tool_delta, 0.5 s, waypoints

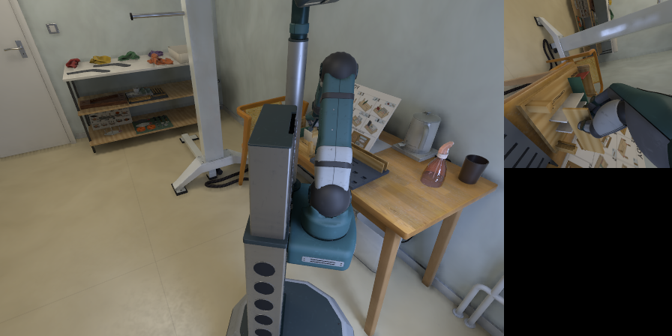R 309 588 1208, 49 83 28, -46 -3 89, 1, tips 15 39 124, 24 55 125, 7 55 125. Base. Camera 1475, -1 56 83, 100 2 0

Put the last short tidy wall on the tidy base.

R511493506499500500499t502517494i498491496m499491495 B500500500
